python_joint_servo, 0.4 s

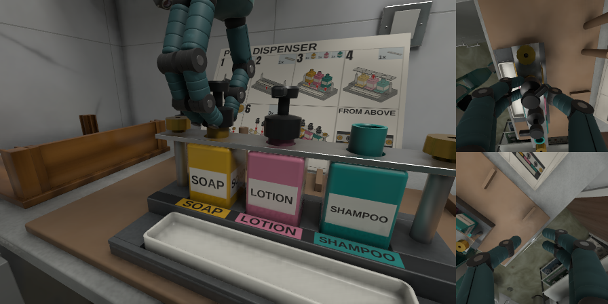R joints 111 81 -83 102 110 -92 111, 456 -288 186, 1 0 -100, 41 -91 0, 33, tips 0 -26 145, 12 24 146, -12 24 147. L joints 130 45 -101 101 -60 72 42, 419 30 143, 0 0 -100, 85 -52 0, 25, tips 0 21 145, 12 -20 146, -12 -21 146. Torso joints 470. Base. Head 4 17. Camera 201 6 165, 95 6 -30, 6 -100 0
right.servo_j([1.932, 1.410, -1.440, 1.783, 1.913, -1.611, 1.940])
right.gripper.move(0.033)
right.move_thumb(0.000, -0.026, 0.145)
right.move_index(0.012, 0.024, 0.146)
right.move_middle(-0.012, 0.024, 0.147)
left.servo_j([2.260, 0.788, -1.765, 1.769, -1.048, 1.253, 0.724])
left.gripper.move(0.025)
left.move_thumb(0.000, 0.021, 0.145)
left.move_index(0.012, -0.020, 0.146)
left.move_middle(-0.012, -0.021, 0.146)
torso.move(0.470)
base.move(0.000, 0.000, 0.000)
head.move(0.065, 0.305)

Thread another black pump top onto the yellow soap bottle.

right.servo_j([1.927, 1.407, -1.443, 1.780, 1.912, -1.608, 1.938])
right.move_index(0.012, 0.025, 0.146)
left.servo_j([2.157, 0.792, -1.637, 1.774, -1.134, 1.335, -0.153])
left.gripper.move(0.010)
left.move_thumb(0.000, 0.012, 0.142)
left.move_index(0.012, -0.012, 0.144)
left.move_middle(-0.012, -0.013, 0.144)
